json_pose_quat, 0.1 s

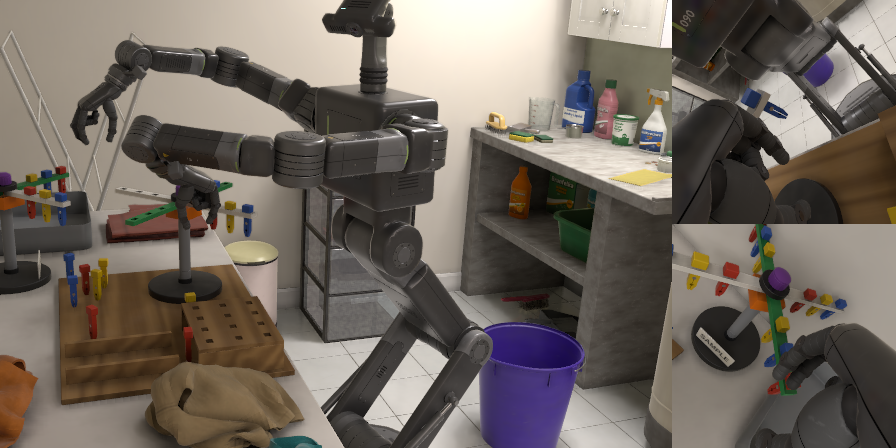R 528 -435 1123, 0 0 -100, 100 0 0, 44, tips 15 18 124, 24 76 126, 6 76 125, -10 40 66, -22 39 60. L 455 42 1035, -6 -18 -98, 100 5 -7, 21, tips 15 -22 124, 15 -72 125, 7 -43 74, -10 -40 66, -21 -39 60. Base. Camera 1043 1523 1542, -51 -81 -30, -85 52 4
{"right": {"position": [0.528, -0.435, 1.123], "rotation": [0.001, -0.706, -0.708, 0.000], "gripper": 0.044, "thumb": [0.015, 0.018, 0.124], "index": [0.024, 0.076, 0.126], "middle": [0.006, 0.076, 0.125], "ring": [-0.010, 0.040, 0.066], "little": [-0.022, 0.039, 0.060]}, "left": {"position": [0.455, 0.042, 1.035], "rotation": [0.040, 0.684, 0.723, -0.087], "gripper": 0.021, "thumb": [0.015, -0.022, 0.124], "index": [0.015, -0.072, 0.125], "middle": [0.007, -0.043, 0.074], "ring": [-0.010, -0.040, 0.066], "little": [-0.021, -0.039, 0.060]}, "base": [0.000, 0.000, 0.000]}

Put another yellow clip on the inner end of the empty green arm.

{"right": {"position": [0.528, -0.435, 1.124], "thumb": [0.015, 0.017, 0.125], "index": [0.024, 0.077, 0.126], "middle": [0.006, 0.077, 0.125], "little": [-0.021, 0.039, 0.059]}, "left": {"position": [0.478, 0.073, 0.976], "rotation": [0.072, 0.748, 0.653, -0.096], "thumb": [0.015, -0.021, 0.124], "middle": [0.006, -0.043, 0.074]}}
